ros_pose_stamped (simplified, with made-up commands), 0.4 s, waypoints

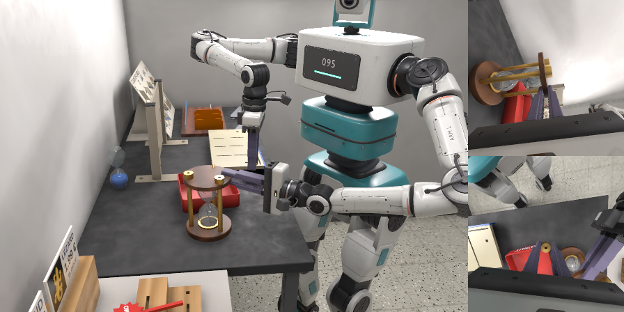R 355 -64 151, 0 -1 -100, 71 71 0, 24. L 471 -24 161, 45 -89 0, 0 0 100, 10. Base. Camera 977 748 645, -51 -75 -42, -83 56 0
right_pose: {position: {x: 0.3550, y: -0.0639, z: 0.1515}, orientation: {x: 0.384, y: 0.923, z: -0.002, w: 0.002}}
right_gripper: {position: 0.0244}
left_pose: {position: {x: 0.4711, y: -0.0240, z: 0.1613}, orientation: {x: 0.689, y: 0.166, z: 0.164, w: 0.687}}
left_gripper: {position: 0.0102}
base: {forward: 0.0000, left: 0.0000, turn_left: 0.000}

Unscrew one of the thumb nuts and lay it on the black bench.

right_pose: {position: {x: 0.3310, y: -0.0669, z: 0.0577}, orientation: {x: 0.705, y: 0.709, z: -0.001, w: -0.002}}
right_gripper: {position: 0.0000}
left_pose: {position: {x: 0.4710, y: -0.0243, z: 0.1624}, orientation: {x: 0.688, y: 0.164, z: 0.165, w: 0.687}}
left_gripper: {position: 0.0014}
